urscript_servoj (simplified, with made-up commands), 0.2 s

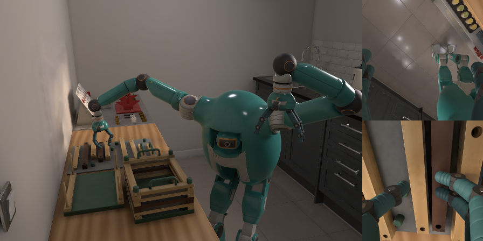R joints 87 121 -104 74 126 -72 5, 243 -712 865, -9 10 -99, 71 -69 -13, 33, tips 0 -26 146, 12 24 147, -12 24 147. L joints 140 92 -77 103 -58 115 -41, 399 313 1169, 0 0 -100, 0 -100 0, 126, tips 0 75 145, 12 -74 147, -12 -74 147. Torso joints 410. Base. Camera 1425 591 1552, -80 -52 -31, -54 84 -2
right: servoj([1.5133, 2.1179, -1.8184, 1.2860, 2.1969, -1.2545, 0.0909])
right: rq_move(189)
right: set_thumb([0.000, -0.026, 0.146])
right: set_index([0.012, 0.024, 0.147])
right: set_middle([-0.012, 0.024, 0.147])
left: servoj([2.4426, 1.6021, -1.3381, 1.7956, -1.0103, 2.0096, -0.7154])
left: rq_move(0)
left: set_thumb([0.000, 0.075, 0.145])
left: set_index([0.012, -0.074, 0.147])
left: set_middle([-0.012, -0.074, 0.147])
set_torso([0.410])
set_base([0.000, 0.000, 0.0000])

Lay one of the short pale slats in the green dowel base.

right: servoj([1.5034, 2.1015, -1.8455, 1.2809, 2.2173, -1.2212, 0.0754])
right: set_thumb([0.000, -0.026, 0.145])
set_base([0.000, 0.000, 0.0001])
